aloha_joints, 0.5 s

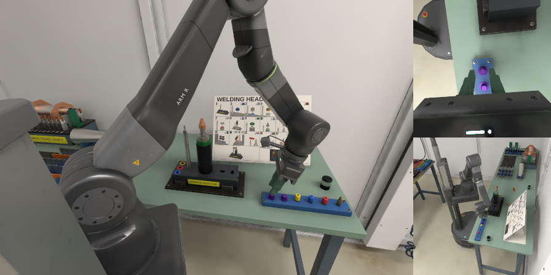R joints 74 51 86 13 57 -147, 166 -442 65, 13 27 -95, 90 -43 0, 28. Torso joints 495. Base. Camera -247 -154 504, 87 -16 -46, -22 -97 -6
[1.291, 0.889, 1.494, 0.235, 1.003, -2.572, 0.25, 0.495, 0.000, 0.000, 0.000]

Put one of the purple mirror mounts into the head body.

[1.290, 0.945, 1.494, 0.244, 0.949, -2.587, 0.25, 0.495, 0.000, 0.000, 0.000]
